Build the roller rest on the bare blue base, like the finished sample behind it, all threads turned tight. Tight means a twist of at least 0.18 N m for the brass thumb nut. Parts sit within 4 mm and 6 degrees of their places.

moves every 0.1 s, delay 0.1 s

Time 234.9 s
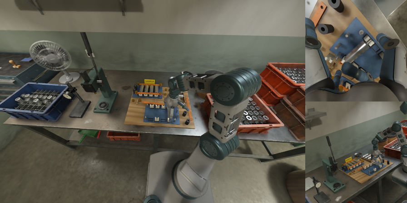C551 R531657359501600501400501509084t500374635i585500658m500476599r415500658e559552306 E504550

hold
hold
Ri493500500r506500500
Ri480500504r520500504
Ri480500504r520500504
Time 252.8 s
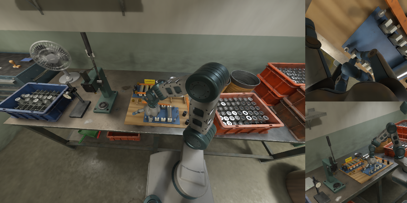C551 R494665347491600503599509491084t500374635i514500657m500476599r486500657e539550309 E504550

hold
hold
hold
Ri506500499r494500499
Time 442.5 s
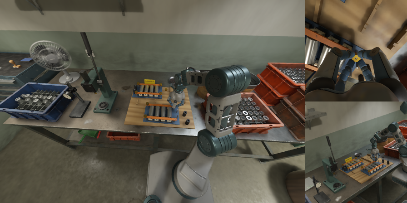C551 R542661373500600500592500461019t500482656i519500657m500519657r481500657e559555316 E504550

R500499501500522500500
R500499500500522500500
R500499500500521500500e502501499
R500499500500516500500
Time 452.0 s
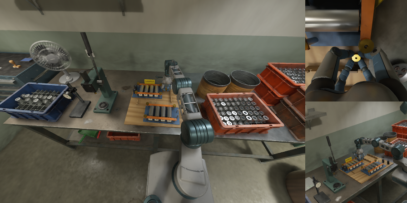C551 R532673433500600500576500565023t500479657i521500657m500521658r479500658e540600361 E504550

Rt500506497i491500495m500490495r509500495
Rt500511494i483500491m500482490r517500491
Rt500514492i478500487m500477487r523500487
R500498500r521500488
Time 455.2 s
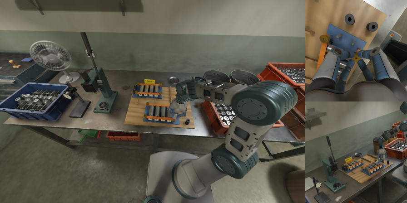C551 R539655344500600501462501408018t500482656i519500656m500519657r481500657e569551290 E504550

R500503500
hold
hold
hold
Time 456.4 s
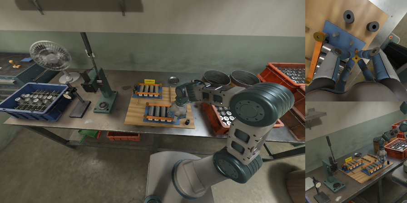C551 R539658343500600500464500407018t500482656i519500656m500519657r481500657e568553291 E504550

R500504500501500500500
hold
Rt500511494m500478487
hold
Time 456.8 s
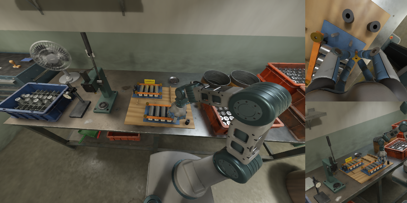C551 R539660343500600500464500407018t500482656i519500656m500519657r481500657e568553291 E504550

hold
R500500500500508500500
R500500500500519500500
R500499500500535500500
R500499500500549500500
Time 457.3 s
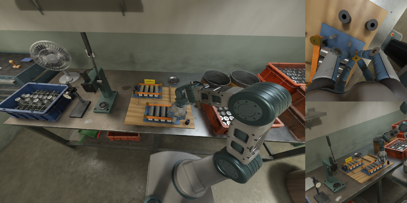C551 R539660343500600500453500412019t500481656i519500656m500519657r481500657e568553291 E504550

R500500500500556500500
R500500500500557500500
R500500500500557501500
R500500500500557501500e500504498
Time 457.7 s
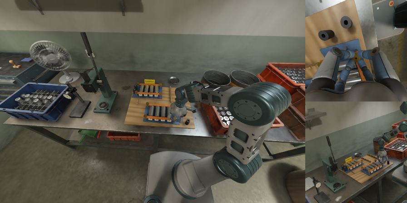C551 R539660343500600500402500480019t500481656i519500656m500519657r481500657e568553291 E504550

R500499500500557500500
R500499500500557500500
R500500500500557500500
R500499500500558501500
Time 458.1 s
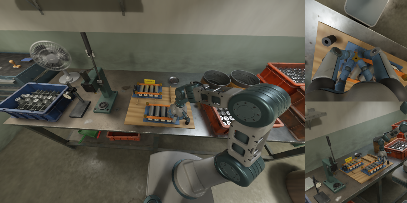C551 R539660343500600500414500551019t500481656i519500656m500519657r481500657e567554290 E504550

R500500500500558501500
R500500500500557500500e499504497
R500499500500557500500
R500500500500557501500
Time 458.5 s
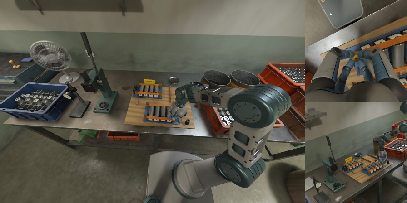C551 R539660343501600500491500600019t500481656i519500656m500519657r481500657e567555290 E504550

R500500500500557501500
R500499500500557500500
R499500500500557500500
R500500500500557501500e499505498
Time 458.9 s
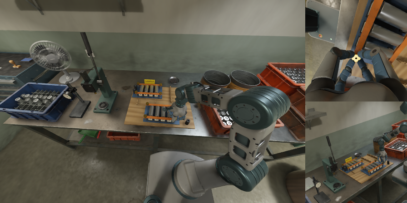C551 R539660343500600500568500573019t500481656i519500656m500519657r481500657e567555290 E504550

R500500500500557501500
R500500500500558500500
R500500501500557500500
R500499500500557500500
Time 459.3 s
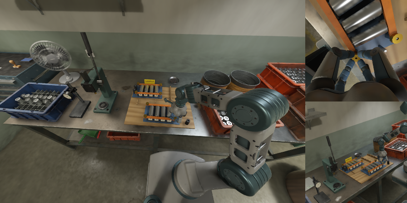C551 R539660343500600500600500508019t500481656i519500656m500519657r481500657e567557289 E504550

R500500500501557500500e498504497
R500500500500554500500
R500499500500534500500
R500500501500512500500
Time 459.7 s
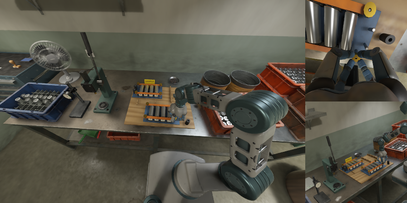C550 R539660343500600500569500428018t500481656i519500656m500519657r481500657e567558288 E504550

hold
hold
Rt500506498i489500495m500489495r511500495
R500499500500498500500t500501500i501500500m500501500r501500500
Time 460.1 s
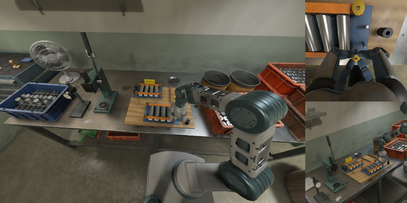C551 R539660343500600500566500425019t500481656i519500656m500519657r481500657e566558288 E504550

Rt500498500i502500500m500502500r498500500
R500500500500493500500t500497500i503500500m500503500r497500500
R500500500500473500500
R500500500500453500500t500498500
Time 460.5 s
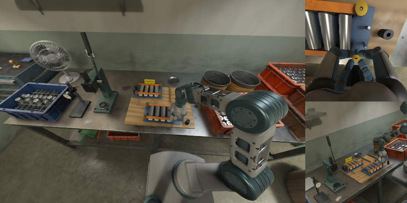C551 R539660343500600500578500438025t500478656i522500657m500522657r478500657e567557288 E504550

R500500500500442500500i502500500m500502500r498500500
R500500500500440500500t500498500i502500500m500502500r497500500e500500500
R500500500500440500500
R500500500500440500500
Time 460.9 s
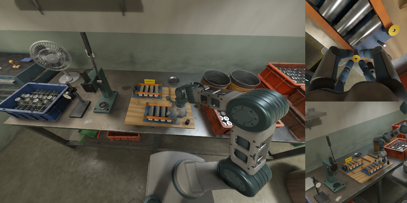C551 R539660343500600500600500508028t500477656i524500657m500524657r476500657e567557288 E504550

R500500500500439500500t500499501i501500501m500501501
R500500500500439499500t500499501
R500500500500440499500
R500500500500440500500i501500500
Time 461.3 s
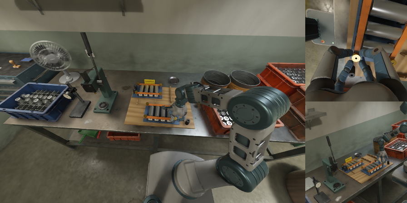C551 R539660343500600500556500583031t500475657i525500658m500525658r475500657e567555290 E504550

R500500500500440500500e500500500
R500500500500440500500
R500500500500440499500
R500500501500440499500
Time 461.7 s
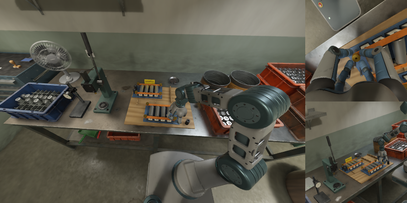C551 R539660343500600500461500592031t500475658i526500657m500525658r475500657e567555290 E504550

R500500500500440499500
R500500499500439500500e500501500
R500500500500439500500
R500500500500440500500
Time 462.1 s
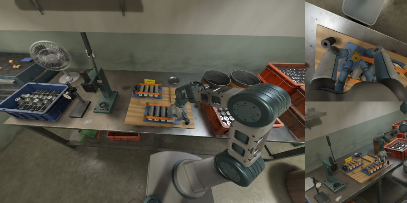C551 R539660343500600500407500538031t500475658i526500657m500525658r475500657e567554291 E504550

R500500500500440499500
R500500500500440499500
R500500500500440500500
R500500500500440500500
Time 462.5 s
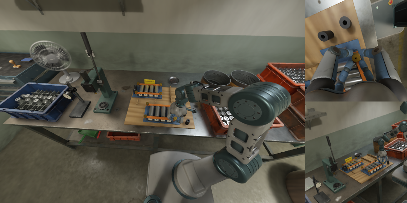C551 R539660343500600500412500452031t500475658i526500657m500525658r475500657e568553291 E504550

R500499500500440500500e500502498
R500500499500440499500
R500500499501440500500
R500500501500443500500
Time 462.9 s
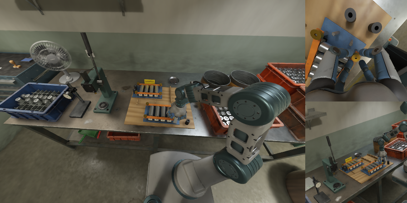C551 R539660343500600500492500400031t500475658i526500657m500525658r475500657e568553292 E504550

R500500501500464500500
R500500500500487500500
hold
hold
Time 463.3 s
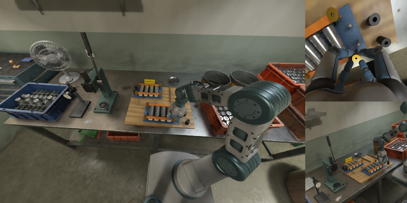C551 R539660343500600500524500403031t500475658i526500657m500525658r475500657e567553292 E504550

R500500500500502500500t500505500i495500500m500494499r504500500
R500500500500507500500
R500500500500527500500t500505500i495500500m500494500
R500500500500548500500t500505500i495500500m500495500r504500500
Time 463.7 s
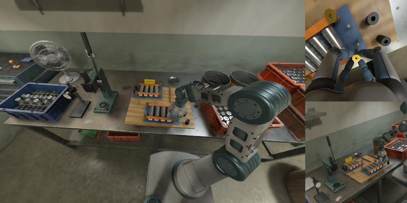C551 R539660343500600500515500401023t500479658i522500657m500521657r478500657e567553292 E504550

R500500500500558500500t500505500i495500500m500501500r504500500
R500500500500560500500t500500499i500500499r504500500
R500500500500561500500t500504498i494500497m500492497r504500498e500503497
R500500499500561500500t500510495i485500493m500482492r513500494
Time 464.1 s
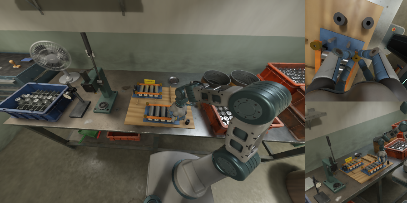C551 R539660343500600500428500430022t500480658i521500658m500521658r480500658e568553291 E504550

R500500499500560500500t500516492i477500487m500475487r520500488
R500500500500560500500i477500488m500476487r521500488
R500500500500561501500
R500500500500561501500t500515492i478500488
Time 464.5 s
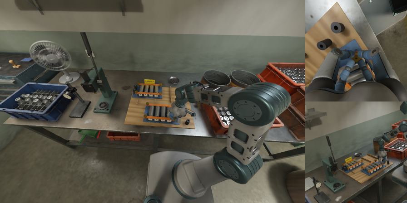C551 R539660343501600500400501501018t500482657i519500657m500519658r481500657e567554291 E504550

R500500500500560500500e499504497
R499500500500560500500
R499500500500561501500
R499500500500560501500
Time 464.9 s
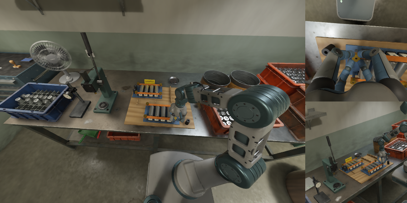C550 R539660343500600501438500578018t500482657i519500657m500519658r481500657e567555291 E504550

R499500500500560500500
R499500500500560500500
R500500501500560501500e500504497
R500500501500561501500
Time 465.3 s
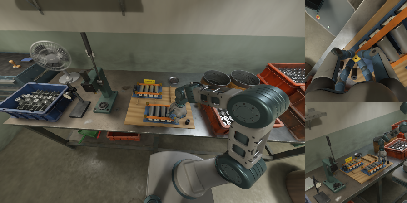C551 R539660343500600500521500598018t500482657i519500657m500519658r481500657e567555290 E504550

R500500500500561500500
R500500501500560500500
R500500501501560500500
R500500501501561500500e499504496
